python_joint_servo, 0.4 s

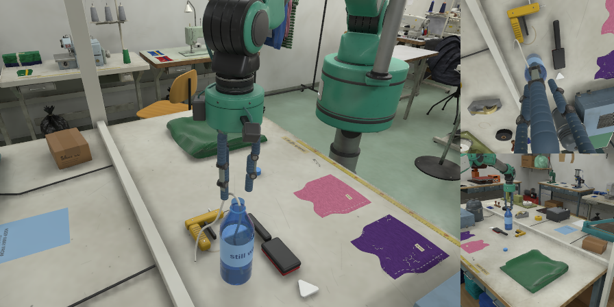R joints -73 61 5 43 0 71 88, 319 963 226, 0 0 -100, -26 -97 0, 48. Torso joints 260. Camera 191 1449 595, 23 -83 -51, -96 -27 1
arm.servo_j([-1.279, 1.063, 0.095, 0.755, 0.001, 1.231, 1.542])
arm.gripper.move(0.048)
torso.move(0.260)

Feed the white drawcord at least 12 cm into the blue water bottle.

arm.servo_j([-1.279, 1.065, 0.093, 0.752, 0.001, 1.235, 1.542])
arm.gripper.move(0.064)
